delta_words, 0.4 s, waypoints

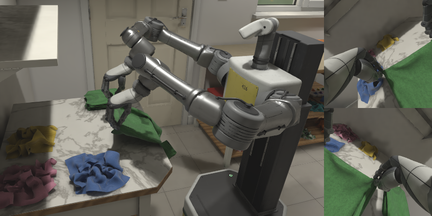R -174 539 1044, -9 100 -2, -97 -9 -23, 0, tips 18 48 132, 25 63 135, 6 61 134, -11 58 131. L -128 538 844, -9 100 -2, 97 9 23, 0, tips 18 -48 133, 25 -61 136, 6 -56 133, -11 -54 131. Base. Camera 1457, 2 49 87, 100 -5 0

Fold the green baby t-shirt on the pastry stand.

R left 1 down 1 tipaway 0t501512495i498489496m500497499 L left 1t501486495i498512495m500501499 B561495501
